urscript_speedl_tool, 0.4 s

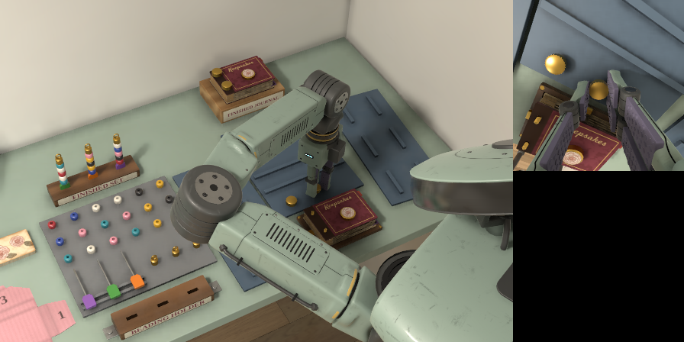R 142 1291 1136, 0 100 0, 53 0 85, 20. Base. Camera 1328, 1 74 67, 100 -2 0

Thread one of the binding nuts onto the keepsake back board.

speedl(in_tool([-0.050, -0.111, -0.075, -0.01, 0.00, -1.49]), a=5)
rq_move(223)
set_base([0.000, 0.000, 0.000])
